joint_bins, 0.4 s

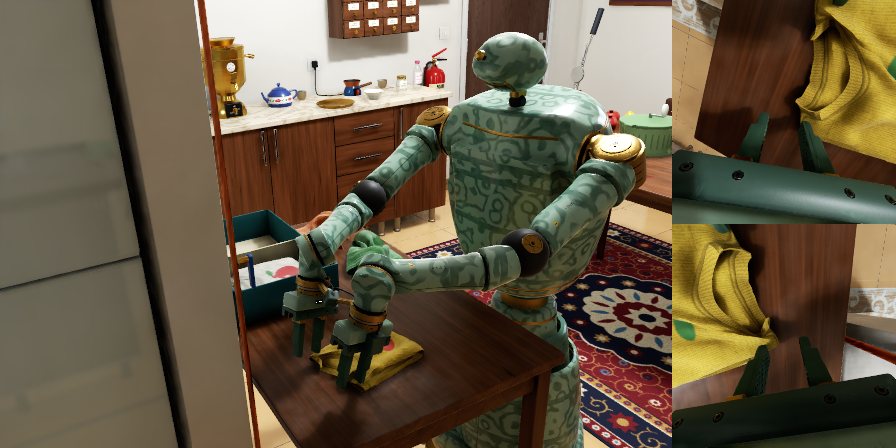R joints 77 -1 -50 39 69 -93 -33, 693 -66 823, 26 9 -96, 97 1 26, 37. L joints 77 0 -54 41 72 -92 -32, 691 68 821, 25 -9 -96, -97 1 -26, 37. Torso joints 262. Base. Camera 1277 771 1520, -58 -72 -38, -76 64 -5

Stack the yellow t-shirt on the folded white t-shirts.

129 139 135 168 142 89 157 99 133 137 135 159 143 91 156 99 128 128 128 128
